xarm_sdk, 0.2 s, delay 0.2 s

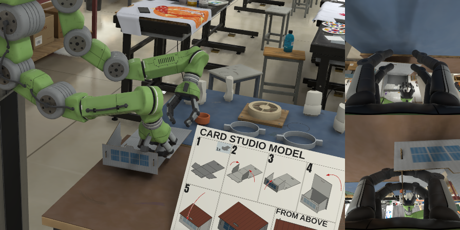R 518 -164 99, 7 52 -85, -99 13 0, 0, tips 18 -7 130, 18 6 130, -18 6 130, -18 -7 130. L 523 191 55, -8 -61 -79, 99 -13 0, 40, tips 18 28 147, 18 -28 147, -18 -28 147, -18 28 147. Base. Camera 817 -1746 897, -15 91 -39, 98 19 7
right.set_servo_cartesian([517.6, -163.6, 98.7, 180.0, 31.5, -97.4])
right.set_gripper_position(0)
right.move_thumb(18.1, -7.0, 129.8)
right.move_index(18.4, 5.8, 130.2)
right.move_middle(-18.4, 6.0, 130.5)
right.move_ring(-18.4, -7.3, 130.4)
left.set_servo_cartesian([522.8, 191.2, 54.9, -179.8, 37.9, 82.5])
left.set_gripper_position(267)
left.move_thumb(18.4, 27.6, 146.8)
left.move_index(18.4, -28.0, 146.7)
left.move_middle(-18.4, -28.0, 146.8)
left.move_ring(-18.4, 28.0, 146.8)
base.move(0.0, 0.0, 0.0)

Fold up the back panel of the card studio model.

right.set_servo_cartesian([518.0, -166.1, 124.1, 179.9, 33.6, -97.4])
right.move_thumb(18.3, 10.8, 115.1)
right.move_index(18.4, -23.2, 104.3)
right.move_middle(-18.4, -23.0, 104.7)
right.move_ring(-18.4, 21.7, 104.6)
left.set_gripper_position(268)
left.move_thumb(18.4, 27.4, 146.8)
left.move_index(18.4, -27.3, 146.7)
left.move_middle(-18.4, -27.4, 146.7)
left.move_ring(-18.4, 27.4, 146.7)
base.move(-0.1, 0.1, 0.0)
